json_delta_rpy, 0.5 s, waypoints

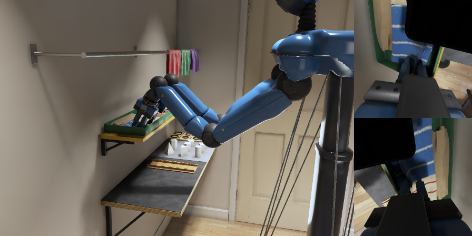R 703 -80 1119, 51 2 -86, 86 -10 50, 20. L 715 32 1118, 49 -12 -86, -86 9 -50, 20. Base. Camera 204 1343 1468, 23 -95 -22, -97 -24 2

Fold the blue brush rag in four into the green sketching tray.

{"right": {"position": {"x": -4.3, "y": 0.4, "z": 14.0}, "rotation": {"roll": -0.1, "pitch": -0.6, "yaw": 0.0}}, "left": {"position": {"x": -3.7, "y": -0.2, "z": 14.4}, "rotation": {"roll": -0.2, "pitch": -1.2, "yaw": 0.0}}, "base": {"forward": 0.0, "left": -0.1, "turn_left": 0.0}}
